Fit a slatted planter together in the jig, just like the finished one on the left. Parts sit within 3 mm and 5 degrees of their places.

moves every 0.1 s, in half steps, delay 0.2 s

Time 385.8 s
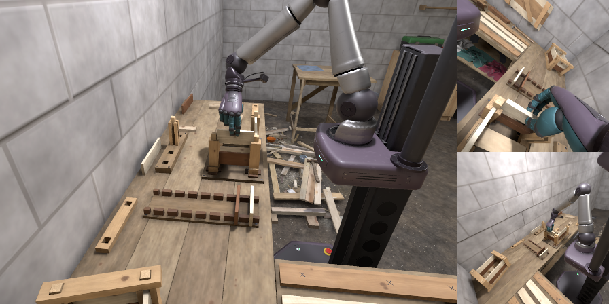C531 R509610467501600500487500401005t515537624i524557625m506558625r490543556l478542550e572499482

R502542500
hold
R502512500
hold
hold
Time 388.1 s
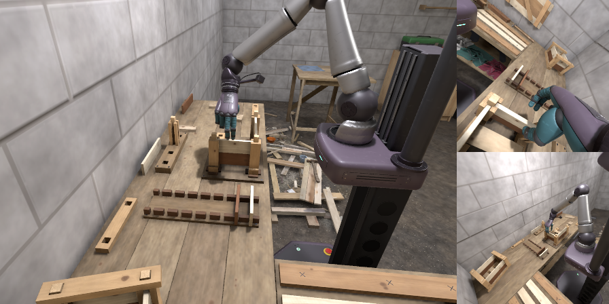C531 R505609467501600500488501401040t515519625i524575626m506574626r490540565l479539559e570500482

R354480467500494502500
R369488469
R390496475
R417504481500498502500
R442510488
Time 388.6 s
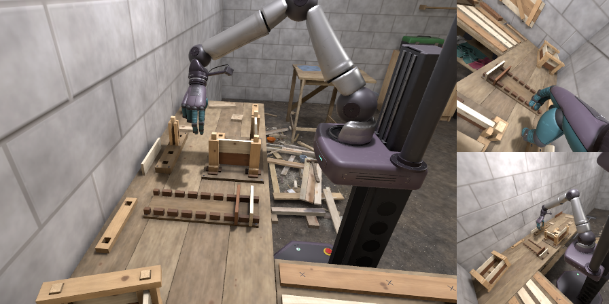C531 R476602461501600500491500400045t515516625i524577625m506577626r490540566l479539560e554509483

R469510492
hold
hold
R500498500
hold
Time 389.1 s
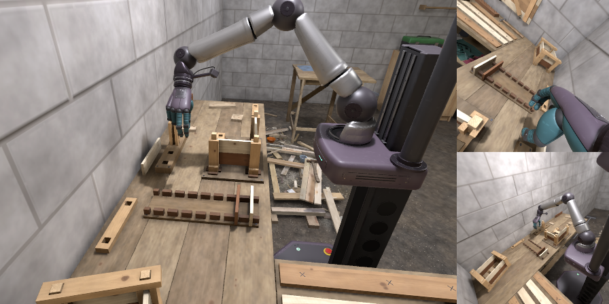C531 R467603458500600500492500400045t515516625i524577625m506577626r490540566l479539560e545516483

hold
B500499500
B502493500
B506481500
B510466499
B514453499
B516444499
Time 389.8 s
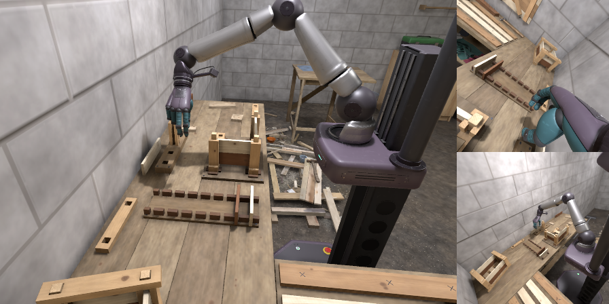C531 R466603459500600500492500400045t515516625i524577625m506577626r490540566l479539560e545516485

B518439499
B518438499
B517441499
B515448499
B512458499
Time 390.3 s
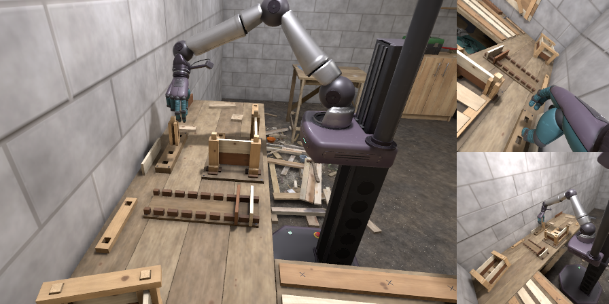C531 R460603491500600500492500400045t515516625i524577625m506577626r490540566l479539560e539516514

B509470499
B505484499
hold
hold
hold
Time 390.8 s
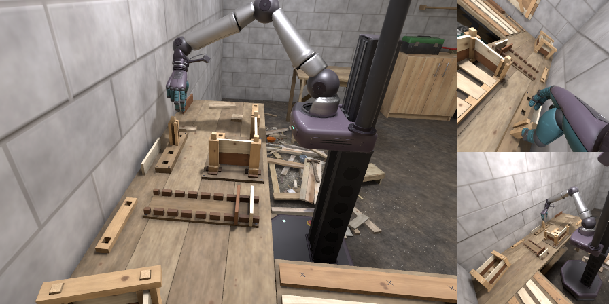C531 R456603511500600500491500400045t515516625i524577625m506577626r490540566l479539560e535516535

hold
hold
R502500502
hold
hold
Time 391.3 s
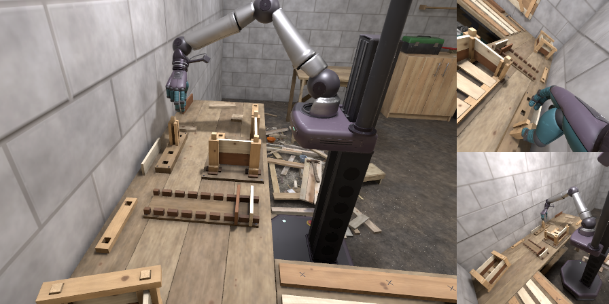C531 R456603511500600500491500400045t515516625i524577625m506577626r490540566l479539560e535516534

R484500500
R466502503
R448508503
R442516504
R454524502
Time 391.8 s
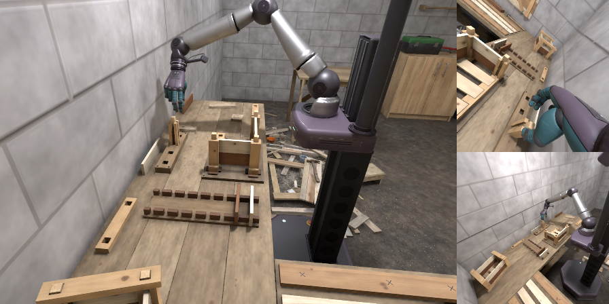C531 R453604511500600500491500400045t515516625i524577625m506577626r490540566l479539560e534517534

R472526500
R488520502
hold
hold
hold
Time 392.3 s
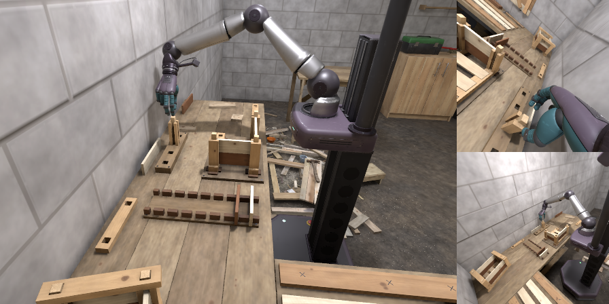C531 R446608511500600500491500400045t515516625i524577625m506577626r490540566l479539560e527525534

R502500500
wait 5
R502498498
hold
hold
R504520497
R504540497500498500500
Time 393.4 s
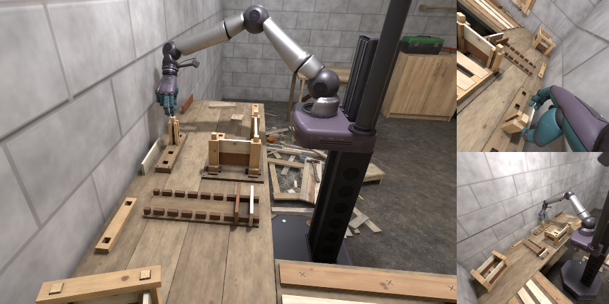C531 R446608511500600500491500400045t515516625i524577625m506577626r490540566l479539560e527525534

R504562497
R502568500
R502562500
R502550500t500506500i500495500m500495500
R504532499
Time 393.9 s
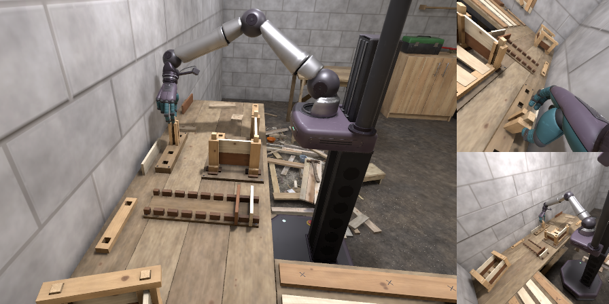C531 R446617511500600500492500400045t515516625i524577625m506577626r490540566l479539560e525528535

Rt500506500i500495500m500495500
Rt500505500i500495500m500495500
R502500500t500504500i500495500m500495500
Rt500501500i500499500m500499500
Rt501507498i500497499m500497498r500500499l500500499
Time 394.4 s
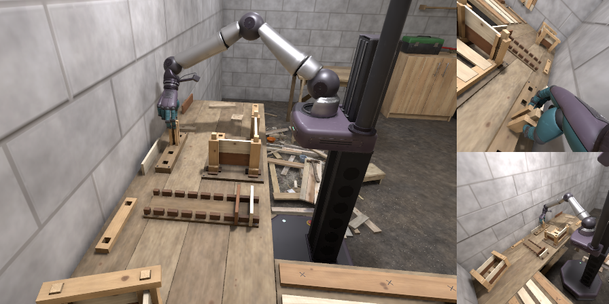C531 R446623511500600500492500400034t515522625i524571626m506571626r490540566l479539560e523531536

Rt502515496i499495498m500495497r500500497l500500497
Rt502519495i499492498m500492497
Rr500500497l501500497
Rt501516496i499491498r500500497l501501498
R502494500l501501498
R502476500r500500497l500500498
R506454501
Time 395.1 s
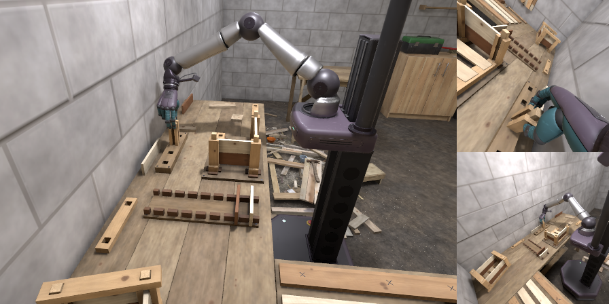C531 R446623511500600500492500400031t515524624i524570625m506570625r490540562l479540556e523531536

R525428509r500501497l500500498
R553416517
R589426528
R620450538r500501498l500501498
R641474543
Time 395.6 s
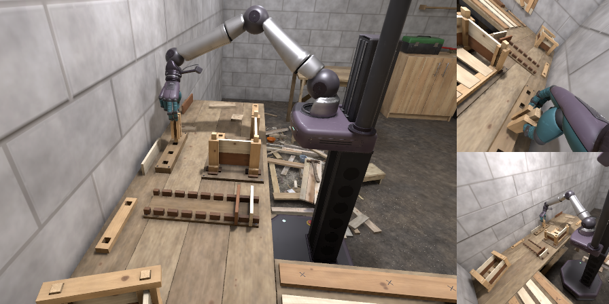C531 R449614512500600500492500400031t515524624i524570625m506570625r490541558l479540553e527525536

R650492546
R649498544r499501499l500501499e596434505
R643502543e589442498
R628506537
R607510532
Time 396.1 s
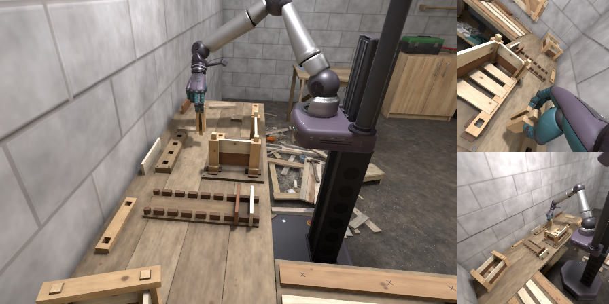C531 R477608520500600500492500400031t515524624i524570625m506570625r490542556l478542551e546510539

R578518524
R551522515
R527518508
R512510502
hold
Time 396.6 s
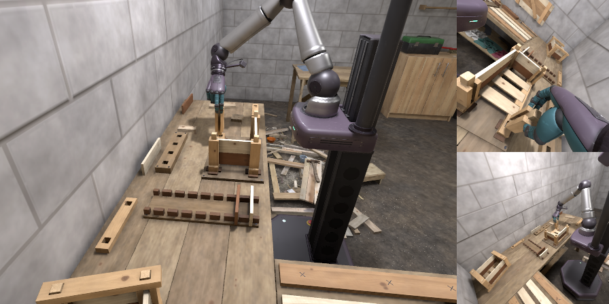C531 R494611526500600500492500400031t515524624i524570625m506570625r490543556l478542551e558503539

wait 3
R502496500
R502496502
R502498502498500502500
R502504502
R502510500
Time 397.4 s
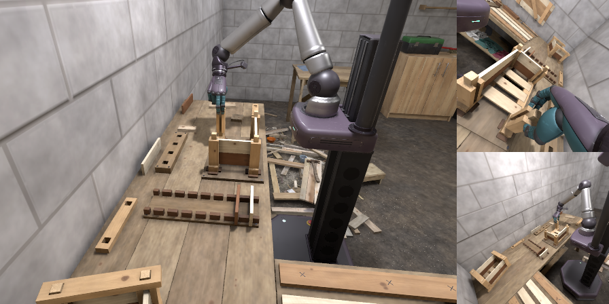C531 R495612526500600500492500400031t515524624i524570625m506570625r490543556l478542551e558503539

R502512500500500500500
R502514500
R502514500
R502514500
R502512500
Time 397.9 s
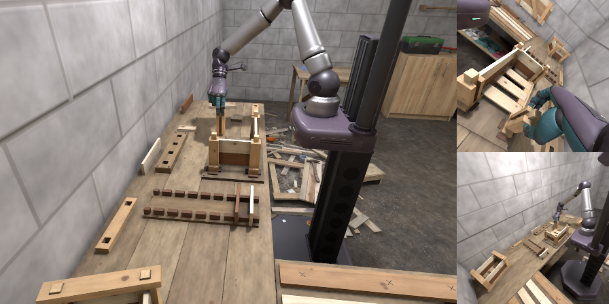C531 R495614526500600499492499400031t515524624i524570625m506570625r490543556l478542551e558504540

R502512500
R502512500
R502514500
R502512500
R502510500
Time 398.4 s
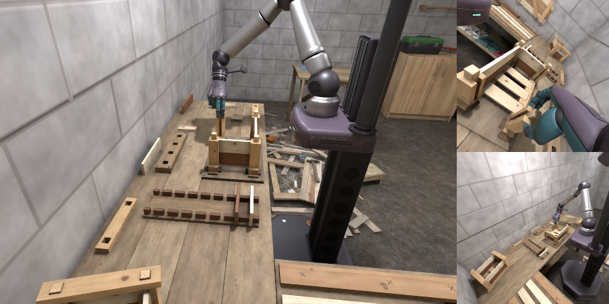C531 R495617526500600499492499400031t515524624i524570625m506570625r490543556l478542551e556505541

R502506500
hold
R502498500
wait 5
Rt500512498i500494499m500495499
R502498498t500503500i500498500m500498500
Rt500499500i500501500m500501500
R502496498t500497500i500503500m500503500
Rt500496500i500505500m500505500
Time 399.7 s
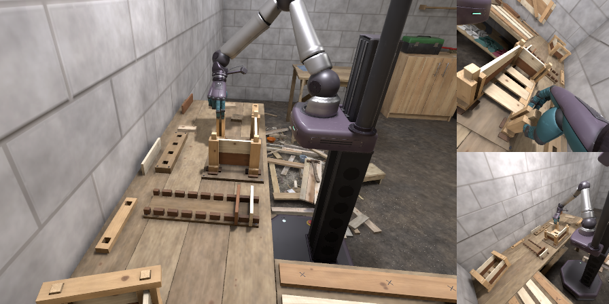C531 R495617526500600499492499400032t515523624i524570625m506570625r490543556l478542551e556506542

hold
Rr500500501l500500501
Rt500498500m500501500r500500503l500498504
Ri500501500m500501500r500499504l500499503
Rr500498507l501499504
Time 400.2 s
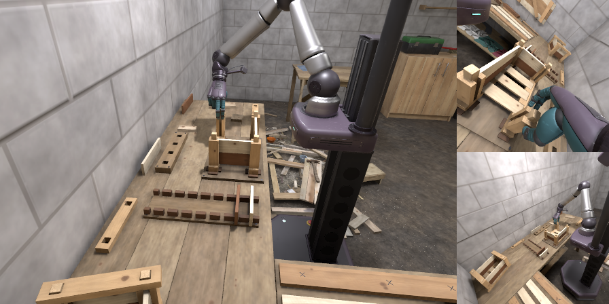C531 R495617526500600499492499400041t515519624i524575625m506575625r490543556l478542551e556505542

R502496500r500499504
R502474500r500501503l501498504
R502454500r500500502
R502454500r500500502l501499503e531488502
Re534502530
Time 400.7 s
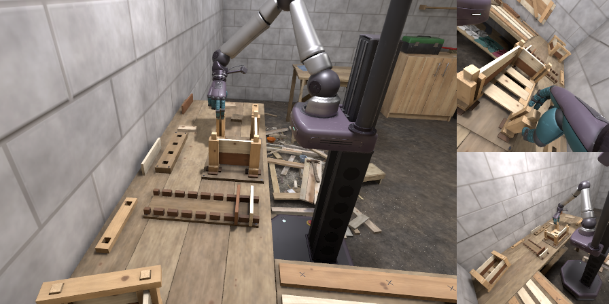C531 R495617526500600499492499400043t515517624i524576625m506576625r490541563l478540556e556505541

Rr500500501e534520558
R502496502r500499501l500500501e536530570
Re536536574
Re537542576
Re535548576
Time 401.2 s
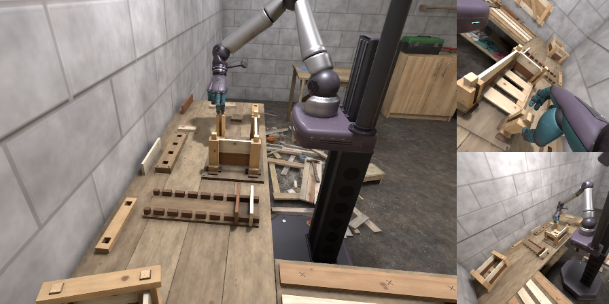C531 R495611526500600500492499400044t515517624i524576625m506576625r490541565l479539559e562506547

Re533554576
Re533560576
Re530568575
Re530574573
Re526582571
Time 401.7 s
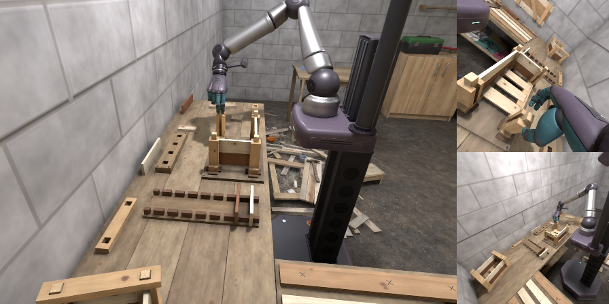C531 R495611526500600499492499400044t515517624i524576625m506576625r490540566l479539560e569515561

Re523586567
Re519594564
Re516600560
R502498498e513606555
Re509612549
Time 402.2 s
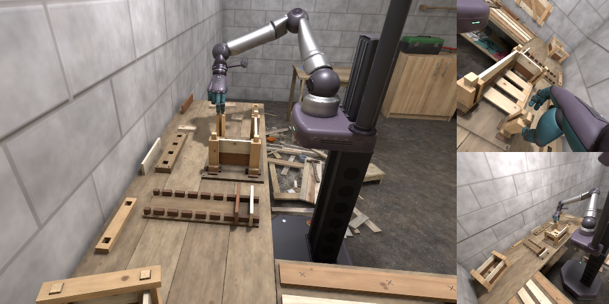C531 R495611526500600499492499400044t515517624i524576625m506576625r490540566l479539560e574530575

Re504620544
R503488492500502500500t500509500i500492500m500492500e503604534
R505454475500510500500t501503500i500499500m500499500e504550516
R509428444500522500500t500501500i500499500m500499500e510488499
R515432399502540500500t500504500i500495500m500495500e512440484
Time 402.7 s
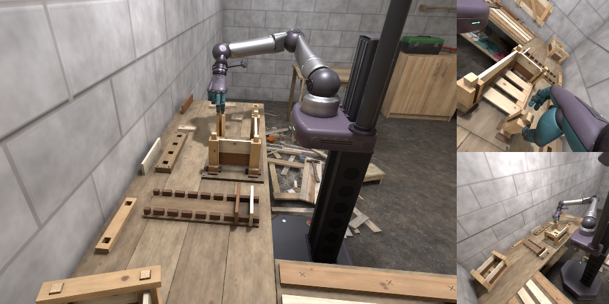C531 R495610526500600499492499400040t515519624i524574625m506575625r490540566l479539560e576552585

R522460362502554500500i500495500m500495500
R524490337500564500500i500495500m500495500
R527508329498566500500t500505500i500496500m500495500
R528516331498566500500t500505499i499497499m500497499l500500499
R526518337498564500500t500503500i500497500m500497500l500501500e461316360
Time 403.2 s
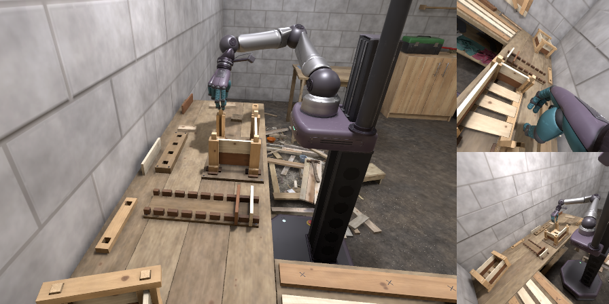C531 R497601508500600501467501406027t515526625i524568625m506568625r490540566l479539560e577543582

R523518345498562502500t501506498i499497499m500497499l500501499e457320328
R523518354498558502500t500500501i500499500m500499500l501500500e462330295
R522516368498552502500t500499500e478350275
R521512386498544500500e496380277
R517508405498538500500t500499500e511412297
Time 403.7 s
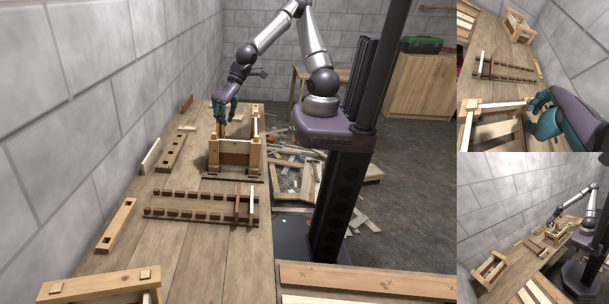C531 R501604477500600501430501428016t515532624i523563625m506563625r490540566l479539559e570509556

R515506415498534502500e515442328
R513504419498534502500e503468370
R513506405498538502500e470492409
R515506389498544502500e432510432
R517512369498552502500e392530432
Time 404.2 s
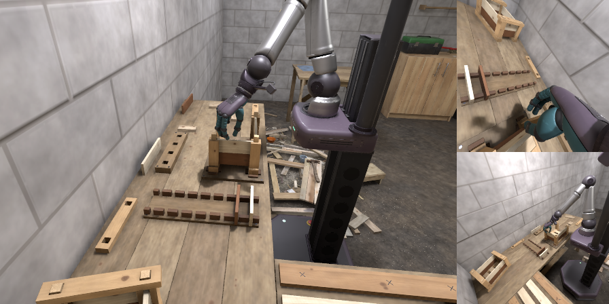C531 R505607457500600501414501449019t515529624i523564625m506564625r490540566l479539559e569492518

R518518352498560502500e367548411
R523532341498562500500e356568378
R525552343500562500500e365586351
R526572363500554502500e386594344
R523586398500542502500
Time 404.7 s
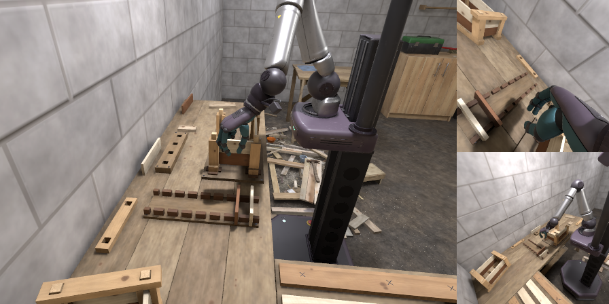C531 R507610432500600500402500481019t515529624i523564625m506564625r490540566l479539559e550498502

R517588435500528502500
R510576466
R506556485
R503532495
hold
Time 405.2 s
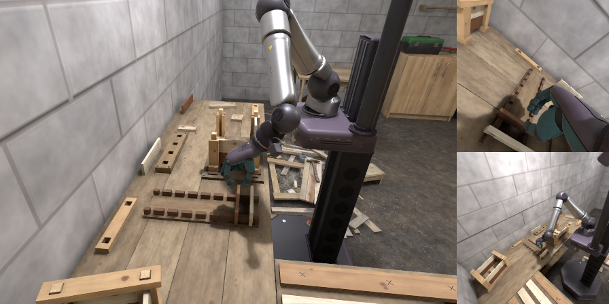C531 R510624412500600500400500508019t515529624i523564625m506564625r490540566l479539559e533514477

hold
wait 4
R501498504
hold
hold
R503498504
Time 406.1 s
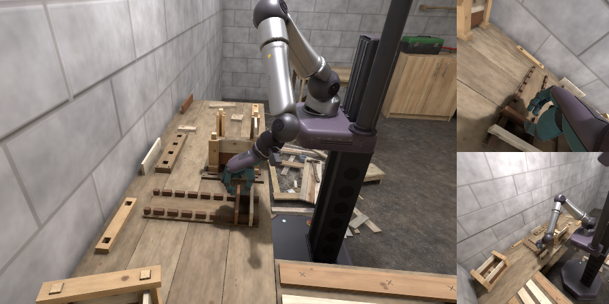C531 R511629411500600500400500509019t515529624i523564625m506564625r490540566l479539559e531517475

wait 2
R502512502
R500526502
R500540502
R500544502
R502540502e481530482
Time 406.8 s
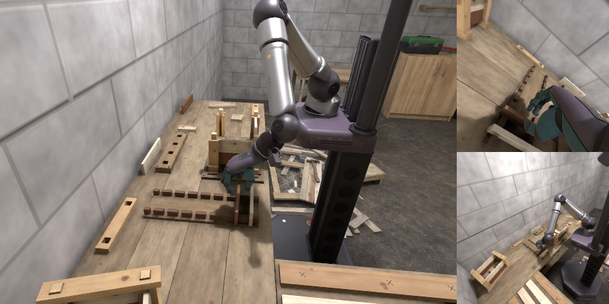C531 R511631411500600500400500509019t515529624i523564625m506564625r490540566l479539559e531517474

R503530504t500505500i500497500m500496500
R502518502
R502510502t500505500i500497500m500496500
Rt500504500i500497500m500496500
Rt500504500i500497500m500496500
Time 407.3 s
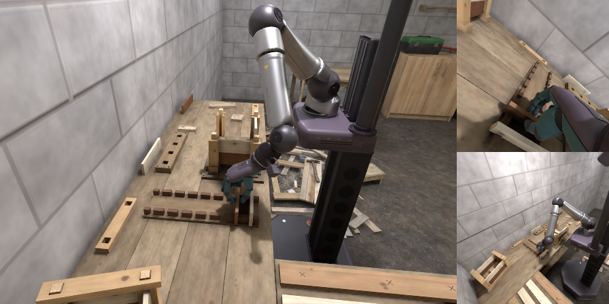C531 R510638411500600500400500509013t515533624i523562625m506561625r490540566l479539559e528522471

Rt500504500i500497500m500496500
Rt500499500i500496501m500501500
hold
Rt500505499i500500499m500498500
Rt501511497i499499498m500495498r500500499l500500499
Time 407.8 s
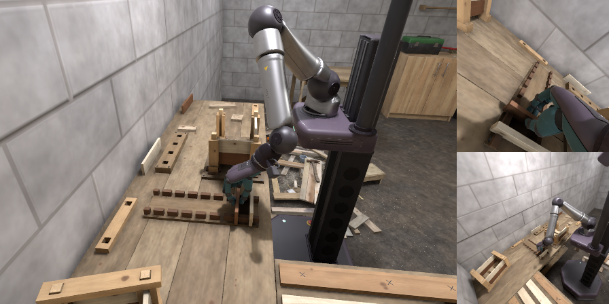C531 R510639411500600500400500509008t515535625i524558626m506558626r490540566l479539559e527522471

Rt501515496i499497498m500493498r500500497l500500497
R502494502t501514495i499494498m499493497
R502474502r500500497l501500497
R503448504t501512496r500500497l501501497
R501410508
